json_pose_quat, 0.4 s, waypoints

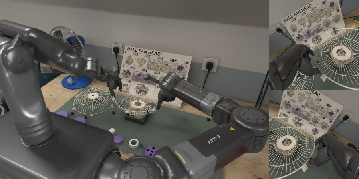R 544 -115 139, 0 24 -97, 100 0 0, 33, tips 15 14 124, 15 79 126, 6 44 74, -10 40 66, -21 39 60. L 542 119 140, 0 -24 -97, -100 0 0, 32, tips 15 -14 124, 15 -80 126, 6 -43 74, -10 -40 66, -21 -39 59. Base. Camera -187 -304 714, 76 34 -55, 40 -92 -1
{"right": {"position": [0.544, -0.115, 0.139], "rotation": [0.085, -0.703, -0.701, -0.083], "gripper": 0.033, "thumb": [0.015, 0.014, 0.124], "index": [0.015, 0.079, 0.126], "middle": [0.006, 0.044, 0.074], "ring": [-0.010, 0.040, 0.066], "little": [-0.021, 0.039, 0.060]}, "left": {"position": [0.542, 0.119, 0.140], "rotation": [0.085, 0.702, -0.702, 0.086], "gripper": 0.032, "thumb": [0.015, -0.014, 0.124], "index": [0.015, -0.080, 0.126], "middle": [0.006, -0.043, 0.074], "ring": [-0.010, -0.040, 0.066], "little": [-0.021, -0.039, 0.059]}, "base": [0.000, 0.000, 0.000]}

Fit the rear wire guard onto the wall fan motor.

{"right": {"position": [0.543, -0.114, 0.134], "rotation": [0.081, -0.702, -0.702, -0.087], "gripper": 0.031, "thumb": [0.020, 0.015, 0.124], "middle": [0.006, 0.044, 0.075], "ring": [-0.010, 0.040, 0.067]}, "left": {"position": [0.541, 0.116, 0.133], "rotation": [0.089, 0.701, -0.702, 0.090], "gripper": 0.031, "thumb": [0.018, -0.014, 0.125], "index": [0.016, -0.079, 0.125], "little": [-0.021, -0.039, 0.060]}}
